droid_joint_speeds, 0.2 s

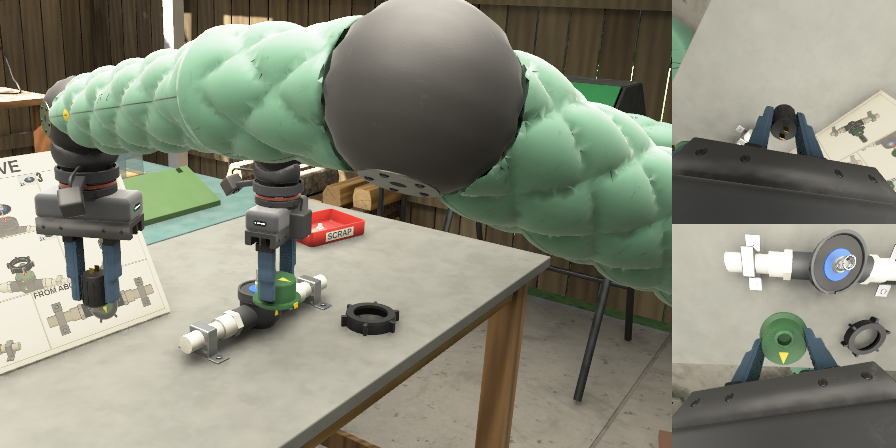R joints 101 -7 -92 78 -79 89 -113, 684 364 117, 0 0 -100, 30 -95 0, 54. L joints -31 121 24 92 116 -79 136, 749 615 168, 0 0 -100, 85 52 0, 30. Torso joints 529. Camera 37 1082 511, 58 -76 -30, -79 -61 3

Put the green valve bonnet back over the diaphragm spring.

[0.03, 0.12, 0.03, -0.13, 0.02, 0.08, -0.20, 0.64, 0.00, 0.00, 0.00, 0.00, 0.00, 0.00, 0.00, 0.85, 0.000]
